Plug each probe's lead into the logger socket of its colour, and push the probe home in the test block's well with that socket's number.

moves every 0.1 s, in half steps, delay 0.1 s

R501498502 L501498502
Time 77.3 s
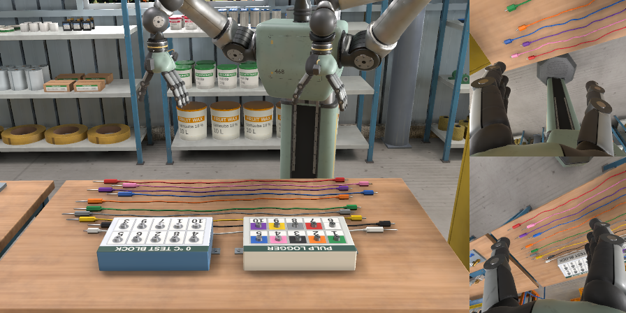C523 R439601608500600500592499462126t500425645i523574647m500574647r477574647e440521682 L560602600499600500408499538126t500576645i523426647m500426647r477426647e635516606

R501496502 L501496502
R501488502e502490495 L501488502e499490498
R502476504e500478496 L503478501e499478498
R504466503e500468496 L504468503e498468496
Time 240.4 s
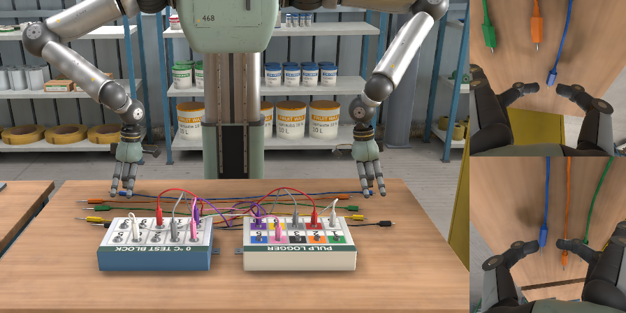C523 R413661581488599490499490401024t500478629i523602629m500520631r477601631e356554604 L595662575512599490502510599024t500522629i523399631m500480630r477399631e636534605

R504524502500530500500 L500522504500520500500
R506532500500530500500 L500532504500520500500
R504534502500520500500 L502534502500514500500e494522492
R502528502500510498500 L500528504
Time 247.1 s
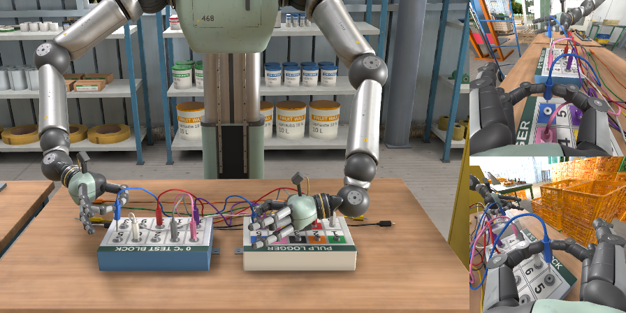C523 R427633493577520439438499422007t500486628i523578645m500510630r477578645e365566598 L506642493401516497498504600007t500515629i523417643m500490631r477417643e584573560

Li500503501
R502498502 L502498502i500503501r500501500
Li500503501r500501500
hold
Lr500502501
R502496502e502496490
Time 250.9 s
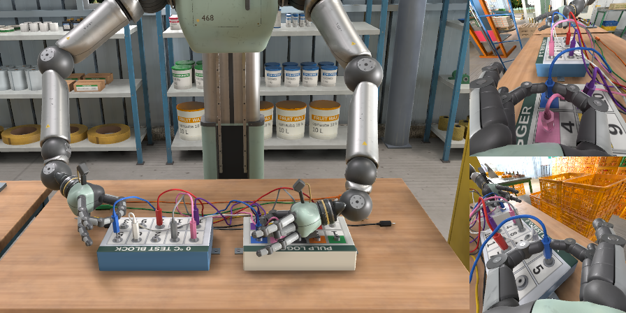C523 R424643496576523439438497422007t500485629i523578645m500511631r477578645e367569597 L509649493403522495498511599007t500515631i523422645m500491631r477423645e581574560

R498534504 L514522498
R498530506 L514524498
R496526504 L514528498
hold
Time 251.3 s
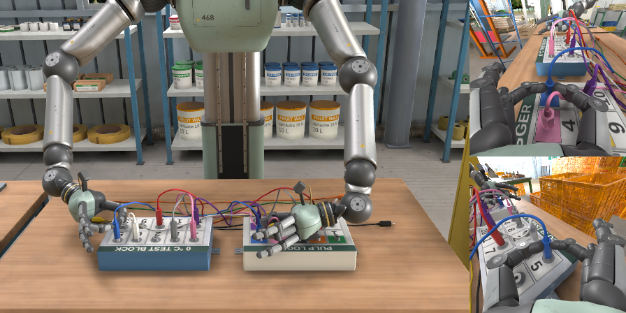C523 R424647496576522439438497422007t500485629i523578645m500511631r477578645e371573596 L509649493402521496498512599007t500516631i523422645m500491631r477423645e578575560

hold
R498516504t500517489m500474479 L510518500t500473478m500535468
R500508504t500506496m500489494 L508510500t500480485i500494497m500527478r500493497
R500504504t500499500m500499500 L506504502t500494493i500486492m500507493r500483490
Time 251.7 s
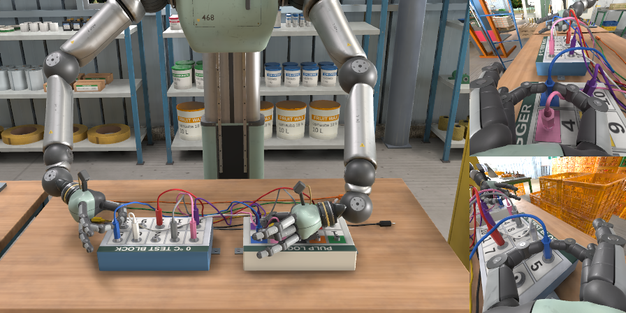C523 R424647496576523439438497422007t500485629i523578645m500510631r477578645e371573596 L509649493403522495498511599007t500515631i523422645m500491631r477422645e578575560

R500500504m500501500 L504502502t500504497i500479487m500491499r500482489
R502498504t500499500 L504500502t500506498i500485491m500488500r500487491
R504494502m500502500 L504496502t500506499i500490493m500487501r500489491
Rt500497500m500503500 Lt500505499i500494495m500494501
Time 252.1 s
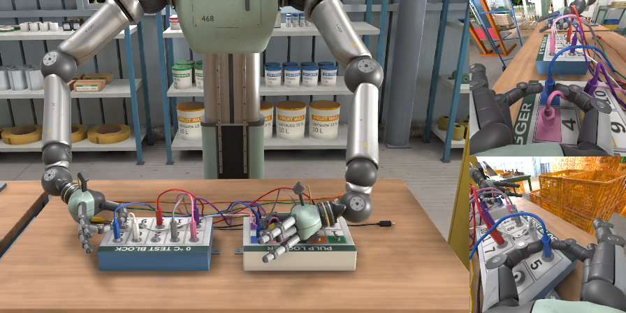C523 R423647496576524439438498422010t500484629i523578645m500511631r477578645e369572597 L509650493403523495497511599019t500520629i523402633m500483630r477404634e581574560

Rt500493500i500508496m500508500r500508496 Lt500504499m500499500r500495496
Rt500492500i500514492m500509500r500515491
Rt500496500i500514492m500506500r500516490 Li500497497
Rt500499500i500513491r500516490 Lt500501501
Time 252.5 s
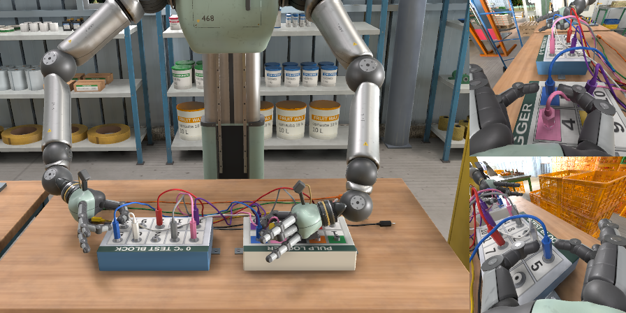C523 R424647496576524439438498422024t500478629i523587640m500519631r477587640e369572597 L510649493403523495497512599026t500524628i523399631m500480630r477397629e582574560

R498496504t500501500i500512491r500511492 L504494504t500500501
R488480512r500507495 L514480506i500497497
R477460523r500504497 L530464507500500498500t500499501
R467442535502498508500i500503498r500502498 L548446510500498494500
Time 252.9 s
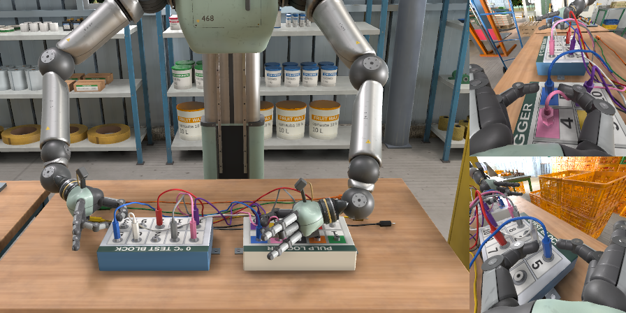C523 R422644497576524439438498422025t500478629i523601631m500520631r477601630e367570598 L511647493403524495497512599027t500524629i523400631m500480630r477397629e585573561

R461436543507494518500e441414526 L563434518500498488500t500498500e594430513
R461438543509492528500r500501499 L571432524499498478500t500497500e599412515
R467452543509490532500r500504496 L571440530501498470500
R469462543511488532500i500501499r500504496 L569448534501500468500
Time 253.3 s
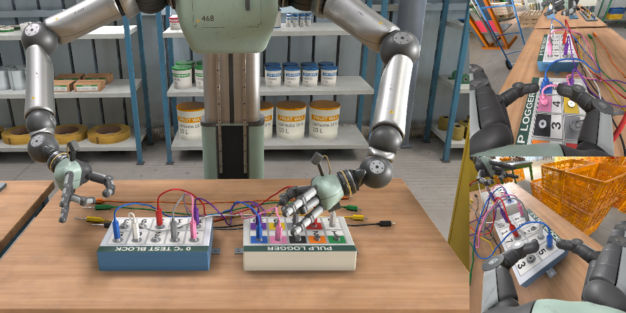C523 R414632506573538444441493419024t500478629i523602630m500520631r477600632e356553605 L524634497407536493497512599025t500522629i523400631m500480630r477397629e605559565

R471472543511488534500 L567458538503500468500
R473478543511490534500r500502498 L565464540501498466500
R477486545513490534500 L563470544501498466500
R479494545513490534500 L563480546501498468500
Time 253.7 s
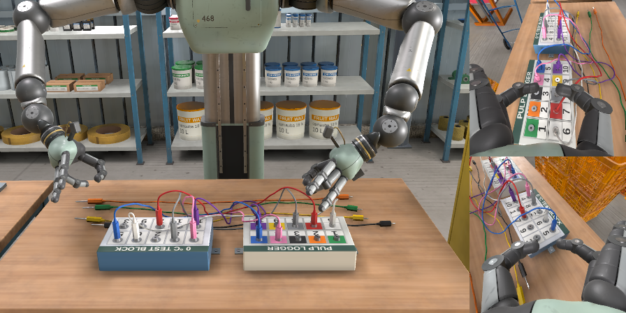C523 R408627516565560453450487414024t500478629i523601630m500520631r477600632e350539611 L539626505419558491498512599024t500521629i523400631m500480630r477397629e620541572

R483500543511488534500 L562486548501500468500
R485508540511488534500 L560494548501500468500
R485514540511490534500 L558500548501498466500e521466529
R487520538511490534500 L554508548501498466500
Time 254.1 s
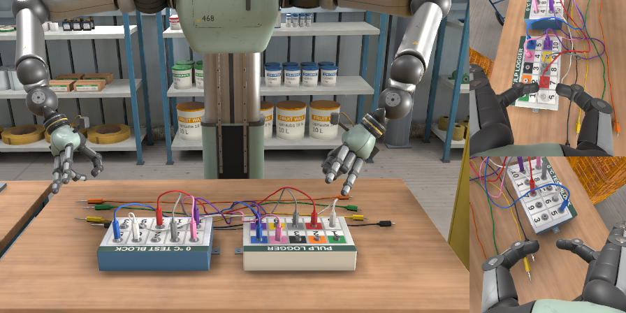C523 R404628525551578463461483410024t500478629i523601631m500520631r477600632e348533614 L552624515435575490499512599024t500521629i523400631m500480630r477397629e627532581

R491526538513490536500 L552512548501498466500
R493530534511490534500 L548522549501498468500
R495534532511490534500 L545528545501498468500
R497538530513490534500 L541534543501498468500
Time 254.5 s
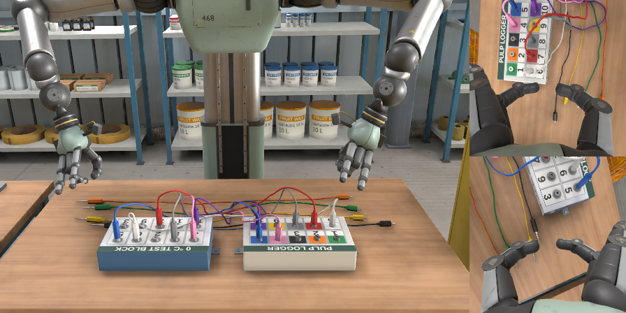C523 R401635533532591474472482406024t500478629i523601631m500520631r477600632e349534611 L564628525456589490500512599024t500521629i523400631m500480630r477397629e631528588

R497542528511490536500 L537540541501498466500
R497546526511490536500 L531546537501498466500
R499548524511490534500 L525550531501498466500
R501548518511490534500 L521556527501498466500
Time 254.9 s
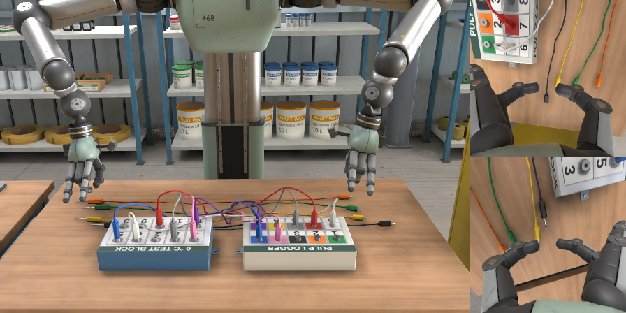C523 R400643538511598482482485403024t500478629i523601631m500520631r477600632e352540603 L571636532476597490501511599024t500521629i523400631m500480630r477397629e631529588

R503550516511492532500 L517560523501498470500e470520449
R502550512509494524500e534536447 L513560518499498480500e475520459
R500548510505496516500e527528463 L508554510
R500538506502498508500 L504542508500500498500
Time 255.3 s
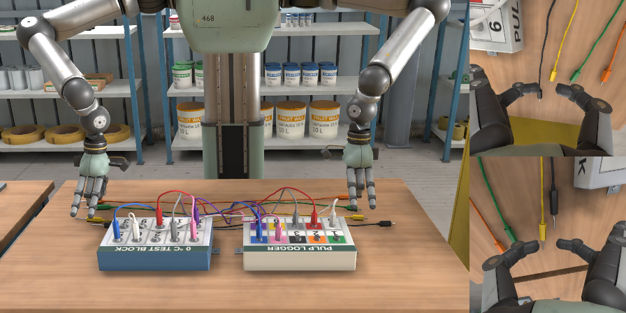C523 R399656541489599491492490401024t500478629i523601631m500520631r477600632e358548592 L575651537498599490501510599024t500521629i523400631m500480630r477397629e626533579

R502528508 L502526506
R500514504 L500512504
hold
hold
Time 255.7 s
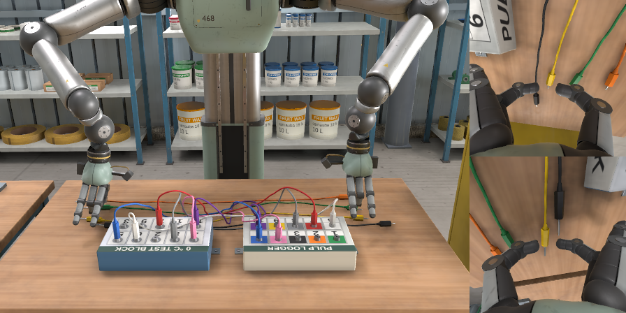C523 R399661542487599491492490401024t500478629i523601631m500520631r477600632e361551590 L576656537498599490501510599024t500521629i523400631m500480630r477397629e625536578

hold
R500510500500508500500 L506510502500510500500
R500524500500516500500 L510522504500518500500
R500534502498516500500 L510538504500518500500
R500536502498512500500 L508546502500512500500
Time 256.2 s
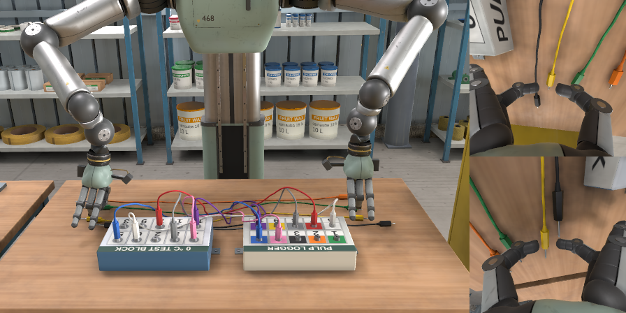C523 R399664542487599492487491401024t500478629i523601631m500520631r477600632e362553589 L577659537497600490508510599024t500521629i523400631m500480630r477397629e624537578

R498530502 L504544504500506500500
R498518502 L500536502
R500508502 L500528502
L500518502
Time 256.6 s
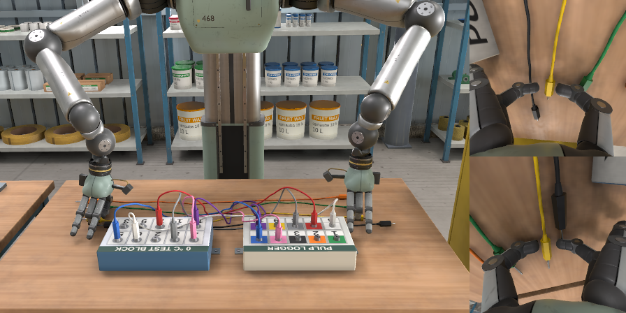C523 R399670542486599492481490402024t500478629i523601631m500520631r477600632e363556589 L578668537497600491514510599024t500521629i523400631m500480630r477397629e622542576

hold
Lt500501501
L500504500t500502501
hold
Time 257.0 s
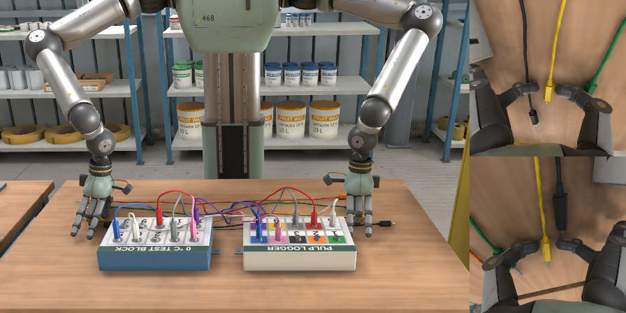C523 R399670542487599492481489402024t500478629i523601631m500520630r477600632e363556589 L578670538497600491514510599023t500520628i523400631m500480630r477397629e621543575

Lt500503502
hold
Rt500503500m500496500 Lt500499502i500498498m500503500
R500502500t500505500m500495500 Lt500497502m500505500
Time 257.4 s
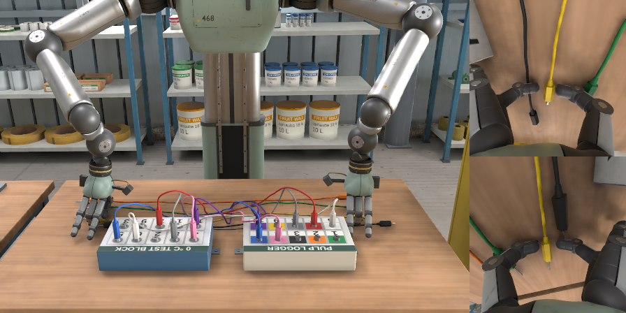C523 R399670542487599492482490402024t500478629i523601631m500520631r477600632e363556589 L578670537497600491514509599023t500521627i523400631m500480630r477397629e621543575

Rm500495500 Lm500505500
Rm500495500 Lt500497501m500505500
Rt500503501m500495500 Lm500505500
Rm500495500 Lt500498501m500505500
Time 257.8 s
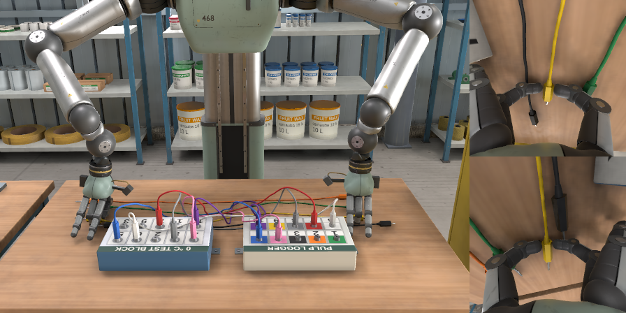C523 R399670542487599492482490402014t500482628i523601631m500515631r477600632e364557589 L578670538497600491514509599015t500518627i523400632m500485630r477397629e621543575

Rt500498500m500499499 Lt500502501m500501499
Rt500507495i500499500m500485490r500501499 Lt500493497i500499499m500514491r500503503
Rt500510494i500497502m500482488r500499501 Lt500485491i500502501m500526480r500506505
Rt500509496i500497503m500487493r500498502 Lt500480487i500505504m500531473r500506505
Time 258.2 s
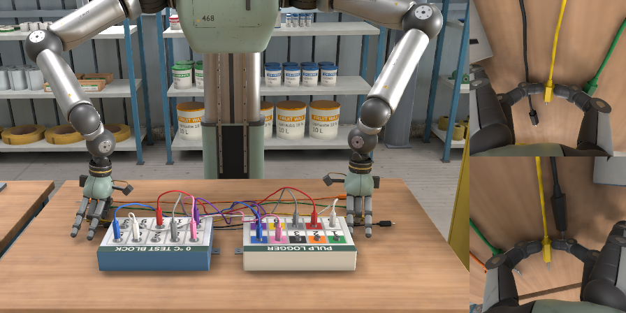C523 R399670542487599492482490402010t500483628i523600631m500511630r477599632e364557589 L578670537497600491514510599011t500517627i523401632m500488630r477398630e621543575

Rt500507498m500490496 Lt500481488i500505504m500528477r500506505
R500486502t500504499m500494498 L500490502498500502500t500480489i500504503m500528480r500506505
R500464500498502496500t500502499m500496499 L502470502498498504500m500529478r500506505e512480510
R506442494492506488500i500502498r500501499 L496446496496494510500t500481488i500502501m500530475e523466521
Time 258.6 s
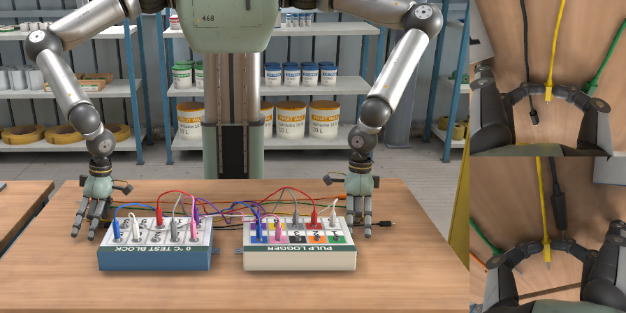C523 R399670542487599492482490402008t500484628i523597634m500510630r477597634e363556589 L578670537496599490514510599008t500515626i523408638m500490629r477405636e622543576

R510426488485512480500t500504499i500501499m500494498 L488428494495488518500t500481486m500531472r500503502
R517420481481514475500t500505498m500493497 L478424491493484526500i500502501r500502501
R525424475481516473500i500498502r500499500 L468430485491484528500i500505503r500502502
R531432471481516473500t500506497i500497502m500491495r500498501 L459438477491484528500i500505503r500503502
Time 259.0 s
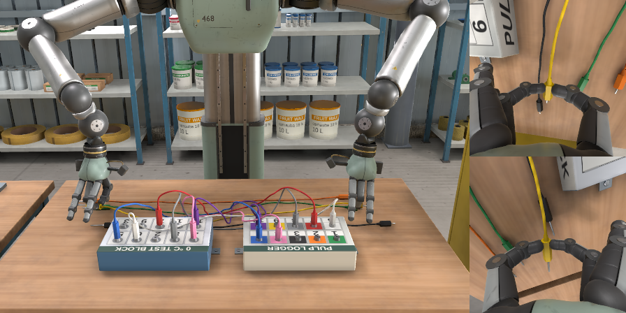C523 R402655539498599483473484405008t500484629i523598633m500510631r477598633e356548596 L575656536485598486504515599007t500514627i523411639m500490630r477410639e628535584

R535436467481514473500i500498501m500490495r500497502 L453446473493484528500
R535438467481514473500t500507496m500489494r500497502 L451450474493484528500t500480485i500503502r500501500
R533440469481516473500i500499501m500488494 L449450474491484528500
R533442471479516473500 L449450476491484528500
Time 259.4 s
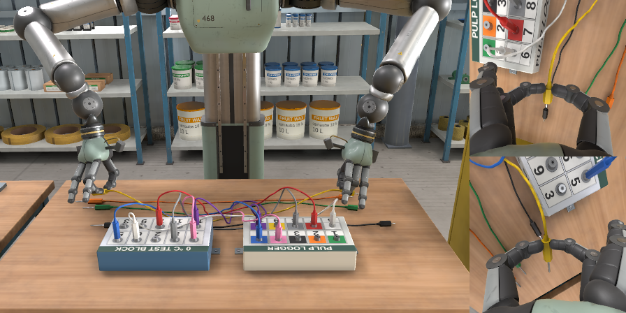C523 R409641531515594469458478412008t500485629i523595635m500510631r477595635e352542604 L565644530467592477489520597007t500515628i523415642m500490630r477415643e631533590

R533444473479514473500t500509495i500497502m500487492r500499501 L449454478491484528500
R533446473481514473500 L449458476491484526500i500499499r500495497
R535450471481514473500t500510495m500486491r500498502 L447462474491484526500
R535454469479516471500t500510494i500499501m500485490 L445464472491484528500e496506492
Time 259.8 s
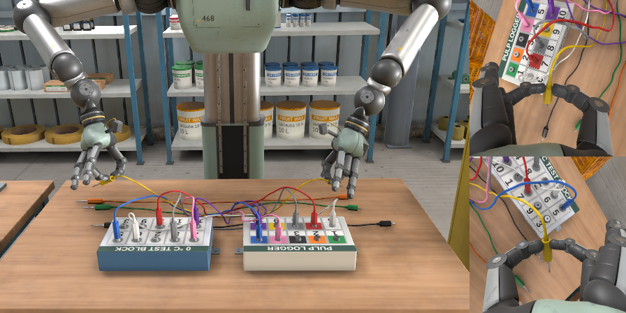C523 R417629524529584454444475421007t500485629i523592637m500510631r477594636e350538609 L554634524453582467473523594007t500515628i523417643m500490630r477416643e633533593

R535458471479516471500 L445468474491484528500t500480484i500502501e494506486
R537462473481514473500t500511494i500498501m500483489r500498501e502502498 L445472474491484528500
R537468473481514473500 L445476474491484528500
R537470471479514473500t500512493m500482488r500498501 L443480474491482528500
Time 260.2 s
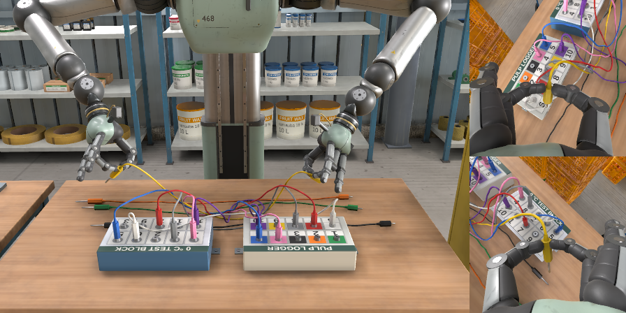C523 R424620518538571440432477430007t500485629i523592638m500510631r477592638e349538611 L543627518443570457460522589007t500515628i523417643m500490630r477413641e632534591

R537478475479514473500 L443482474491482528500
R537482475479516473500t500512492i500499501m500480486 L443484474491484528500
R537488475479516473500 L445490474491484528500
R531500479481516473500t500513491i500498501m500479485r500498501 L447502476491484528500
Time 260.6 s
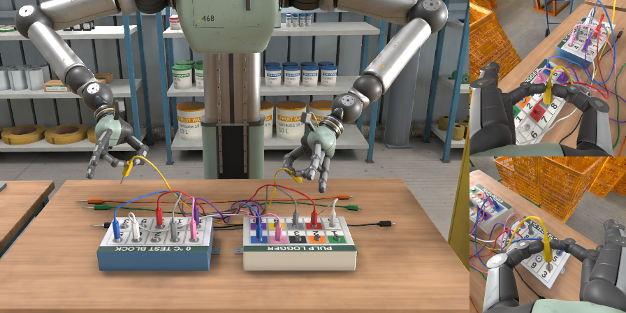C523 R432614511543553427421483441007t500485629i523590638m500510631r477590639e351543610 L531623512436555446445517582007t500515628i523418644m500490630r477412641e628541586

R524520485481516473500 L451520480491484528500
R512538492479516473500t500514491i500498501m500478484r500498501 L466540485491484526500
R500554500479516473500 L482560493491484524500e454578485
R492562506483512479500t500515490i500499501m500476483r500499501 L494568500493488518500i500501500m500531474e456570491
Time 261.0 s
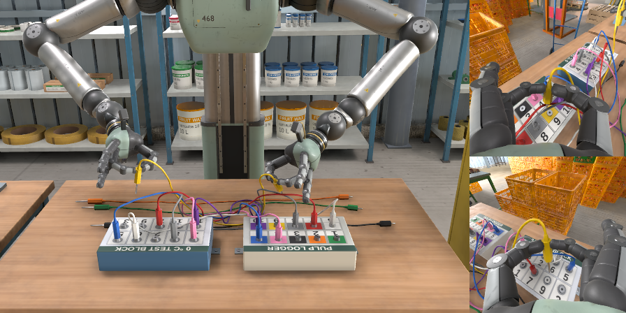C523 R438618506542531415412494454007t500485629i523588640m500510631r477588640e356556607 L519626506434535434432508573007t500515628i523418644m500490630r477412641e621554581

R496562508492506488500 L500562504e464552495
R500550504t500516489i500498501m500475481r500498501 L502548502498498502500t500477484i500502501m500534470e474534497
R502536502498502500500 L502534502i500503501e482524497
R500522500i500498501m500474480r500498501 L502522502
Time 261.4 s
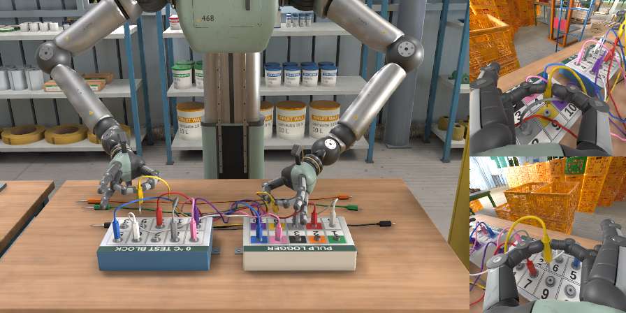C523 R437630507540520411409500459007t500485629i523587641m500510631r477587641e363568607 L518639505434527430428504569007t500515628i523419644m500490630r477413641e613565580

Rt500517488m500474479 Lt500476482m500535468
hold
Rt500518488i500499501m500473478r500498501
hold
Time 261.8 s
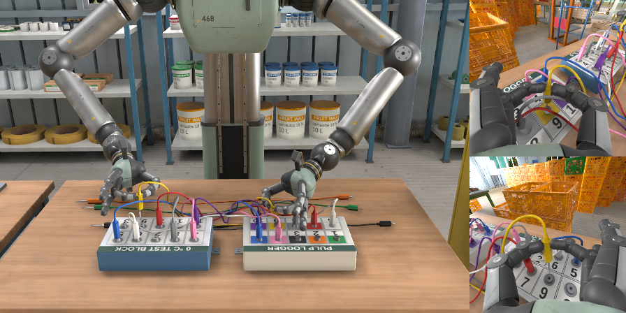C523 R437633507540520410409499459007t500485629i523585641m500510631r477585641e364570607 L518642505435528430428504569006t500514629i523422645m500490632r477412641e612567579

Rt500519486i500498501m500471476r500498501
hold
Lm500536466
Rt500520485i500499501m500470474r500498501
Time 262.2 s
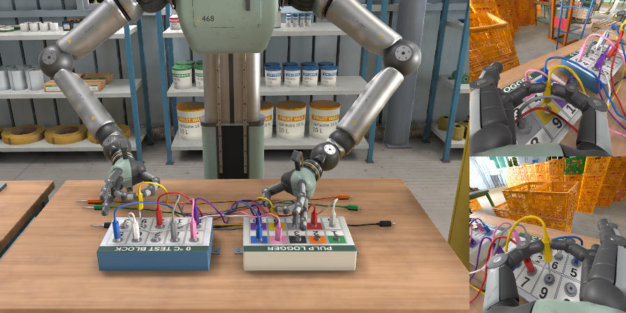C523 R437633507540520410409499459007t500486629i523583643m500510631r477583642e364570607 L518642505435528430428504569006t500514629i523422645m500490632r477412641e612567579

hold
Ri500498501m500469473r500498501
hold
Rt500521483m500468471r500498501
Ri500498501
Rt500522483m500467470r500498501
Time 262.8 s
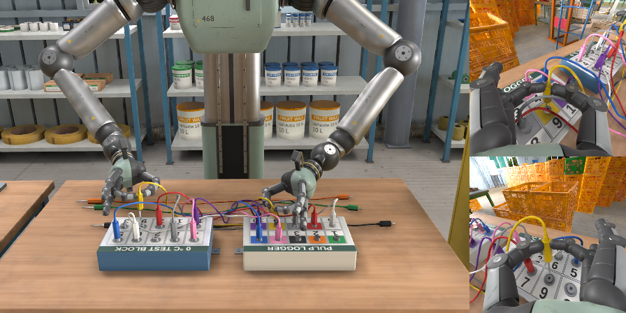C523 R437633507540520410409499459007t500486629i523581644m500510631r477581644e364570607 L519642505435528430428504569006t500514629i523422645m500490632r477412641e612567579

L500500502498502504500
L500502504492506508500
L500502506488508512500
Rt500522482i500498500m500467469r500498501 L500502506488508514500
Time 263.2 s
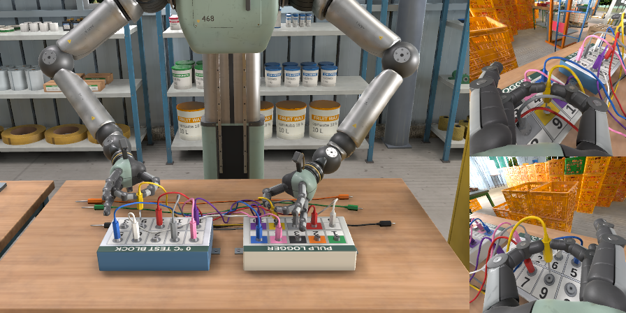C523 R437633507540520410409499459006t500486629i523579645m500510631r477579644e364570607 L518642505432523431429504571006t500514629i523422645m500490632r477412641e611568580

L500502506490508512500
L500500504492506508500
L500500504494504506500
hold
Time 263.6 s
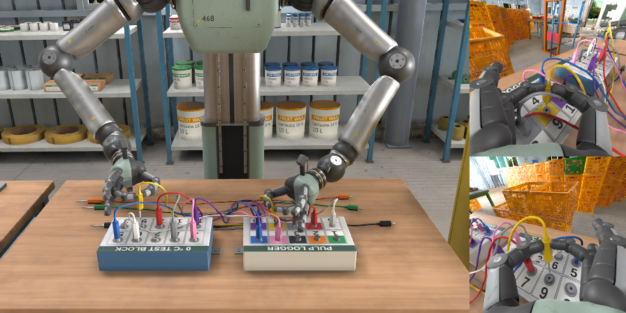C523 R437633507540520410409499459006t500486629i523577645m500510631r477578645e364570607 L519643506427514433433504574006t500514629i523422645m500490632r477412641e609572581

hold
hold
hold
L500498502
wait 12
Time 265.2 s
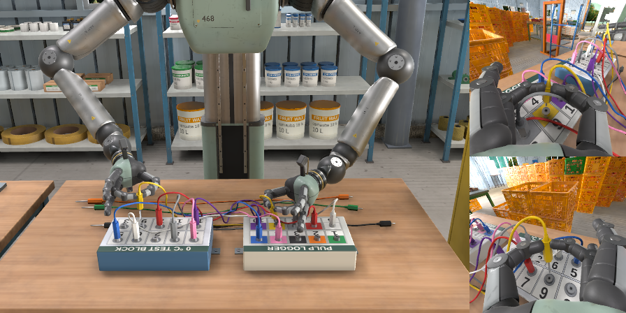C523 R437633507540520410409499459006t500486629i523577645m500510631r477578645e364570607 L518643506427512433433504574006t500513629i523422645m500490632r477412641e608573581

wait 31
R500504508 L502502504
R500510512 L504506506
R500510510
R500508504 L502504504
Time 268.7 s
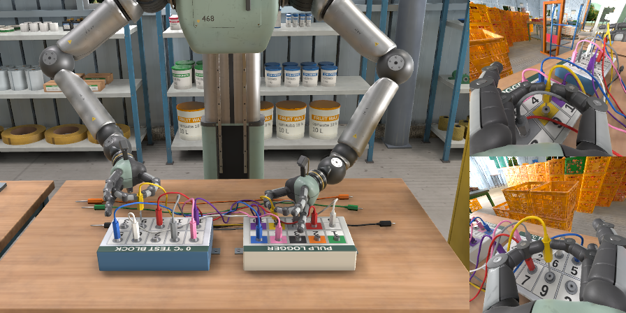C523 R437634508540520410409499459006t500486629i523577645m500510631r477578645e364571607 L519643507427512433433504574006t500513629i523422645m500490632r477412641e608573581

R500510502 L500506500
R500510500 L498508500
R500510500 L498508500
R500510502 L498510500500500502500
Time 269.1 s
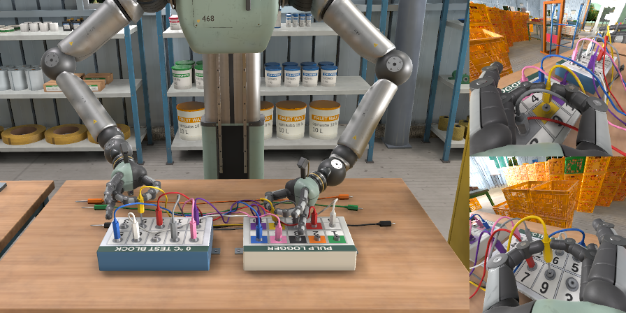C523 R437637508540520410409499459006t500486629i523577645m500510631r477578645e365572607 L519645507427512433433504574006t500513629i523422645m500490632r477412641e607574581

R500510506 L502510502
R496508508 L506510508500500500500
R494508512504500502500 L512510512502500492500
R494510514506500504500e492490498 L516512513503500484500
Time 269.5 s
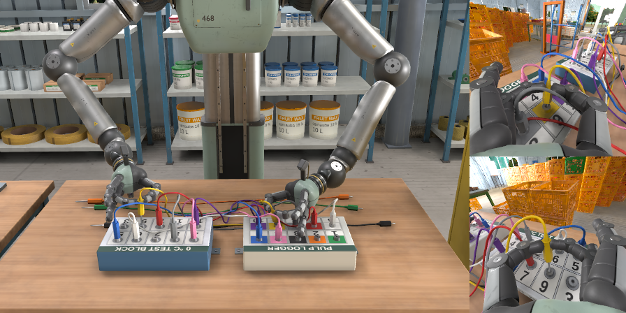C523 R437638509540519410409499459006t500486629i523577645m500510631r477578645e366573607 L519645507427512433433504574006t500513629i523422645m500490632r477412641e606575582

R495510516506500504500e492488498 L520512511503498482500
R495508516506500504500 L522512511503498482500
R494506512504500504500 L518508509504500486500
Lt500475479m500536464
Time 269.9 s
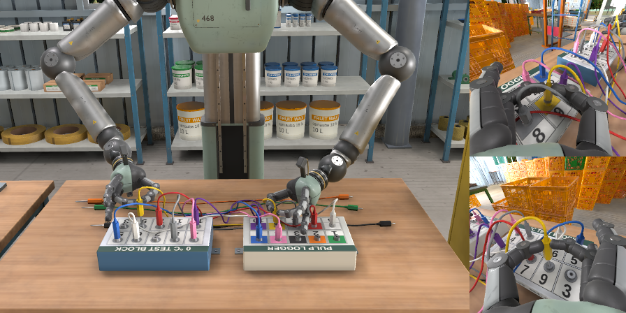C523 R435639511539522411409499459007t500486629i523577645m500510631r477578645e365571608 L521646508429520433433510574006t500514630i523422645m500490633r477413641e610571581

hold
hold
hold
hold
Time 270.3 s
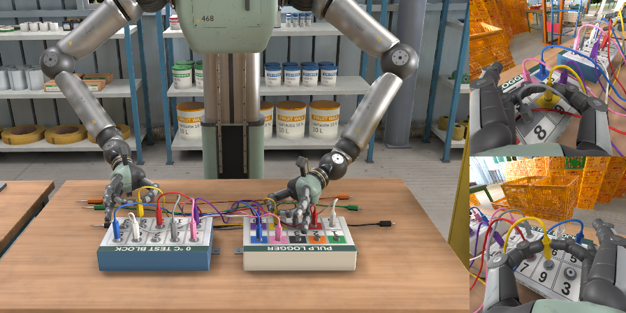C523 R435640511539523411409499459007t500486629i523577645m500510631r477578645e365571608 L521646508429522434434511574006t500515631i523422645m500490632r477414642e611570581

hold
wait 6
Rt500523480m500467470
hold
hold
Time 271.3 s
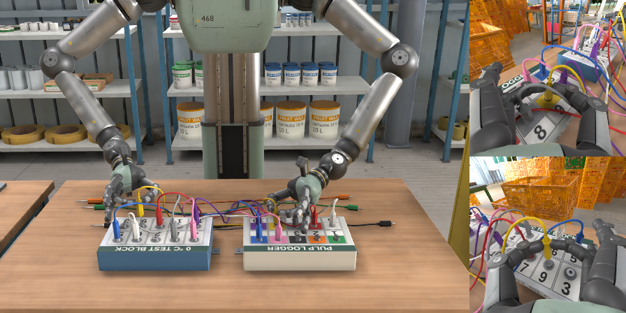C523 R435640511539523411409499459007t500486629i523577645m500510631r477578645e365571608 L521646508429522434434511574006t500515631i523422645m500490632r477414642e611570581

hold
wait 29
R500510508 L512506506
R500520510 L512508504
R498530510 L512514504
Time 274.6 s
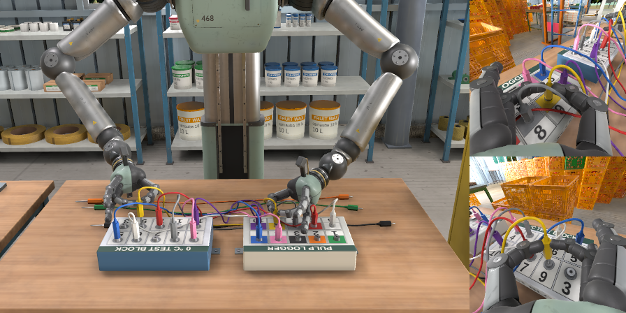C523 R435641511539522411409498459007t500486629i523577645m500510631r477578645e365572608 L521646508429523433434511574006t500515631i523422645m500490632r477414642e611570581

R500534508 L512520504e494504496
R500538510t500524481m500464467 L514526506e492506496
R498540510 L514532506
R498534508 L514534508
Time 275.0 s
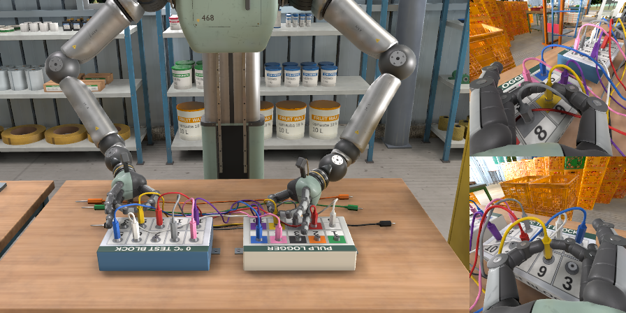C523 R435646512539522411409498459007t500486630i523577645m500510632r477578645e368575608 L521647508429522433434511574006t500514631i523422645m500490632r477414642e610571580

R498528508t500525481m500463465 L514532508
R498528508
hold
hold
